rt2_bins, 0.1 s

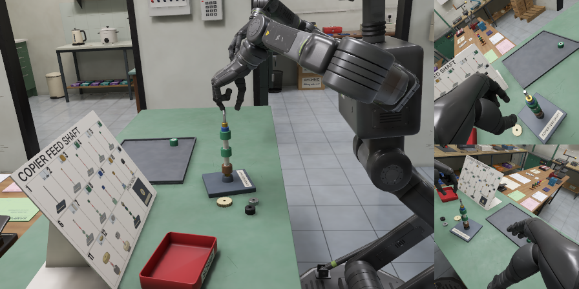R 374 -193 338, -16 39 -91, 92 39 0, 96, tips 15 -12 123, 21 106 124, 4 106 125, -13 107 122, -28 104 102. L 432 175 262, -2 -17 -99, -99 13 0, 14, tips 15 -27 125, 15 -68 126, 6 -44 74, -10 -40 66, -21 -39 59. Base. Camera 364 1199 540, 10 -93 -35, -99 -8 -6

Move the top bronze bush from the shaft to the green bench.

0 128 128 128 128 128 128 0 128 128 128 128 128 128 128 128 128 128 128 128 128 128 128 131 120 128 128 128 128 216 128 128 128 128 128 128 128 128 128 128 128 128 128 128 128 128 128 128
